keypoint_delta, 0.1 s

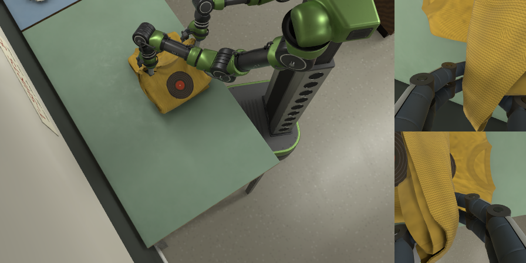R -72 1692 943, -51 86 3, -51 -33 80, 2, tips 0 -23 144, 12 -3 145, -12 -5 145. L -257 1693 825, -32 93 18, 51 33 -79, 2, tips 0 24 144, 12 4 144, -12 5 144. Base. Camera 2715, -1 96 29, 100 1 0

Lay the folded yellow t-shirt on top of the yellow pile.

R493513512503501495507506488t500518493i500485492m500487492 L492512512503502496507506489t500493498i500504498m500503498 B500500500
